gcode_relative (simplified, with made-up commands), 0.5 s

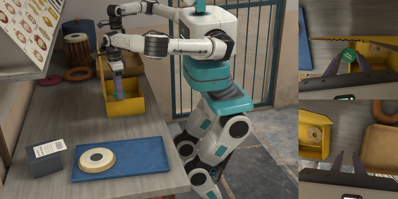R 445 -287 162, -1 -1 -100, 1 -100 1, 34. L 478 92 126, -1 0 -100, 15 -99 0, 58. Base. Camera 503 1495 803, -10 -88 -46, -99 15 -6

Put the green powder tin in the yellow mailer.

T2 G91 G1 X8.0 Y-65.4 Z-58.6 A0.1 B0.1 C-7.3 S48.1
